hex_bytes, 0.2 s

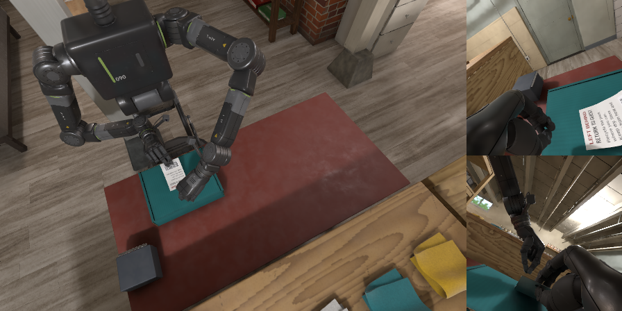R -293 818 423, 52 52 -68, 20 -84 -50, 0, tips 15 38 123, 23 50 125, 6 51 124, -10 40 61, -21 39 55. L -211 815 298, -24 97 1, 69 17 71, 0, tips 15 -42 121, 24 -50 126, 4 -50 125, -10 -42 60, -22 -40 54. Base. Camera 932, -4 88 48, 100 5 0

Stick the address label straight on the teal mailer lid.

8108837EB800800800FFF80780C7FD7FD7F07FD8008008008018067ED7FB8067ED800800800800800800FFF8077CB7EA7F98157F37F68167F08027FE7F38087FA7F3800800800
